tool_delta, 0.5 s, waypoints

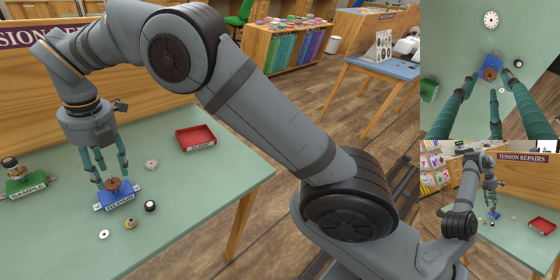R -234 431 348, 0 100 -1, 96 0 30, 58. Base. Camera 1400, 5 65 76, 100 -7 0

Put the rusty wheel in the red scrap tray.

R501500530500501500500 B500501500
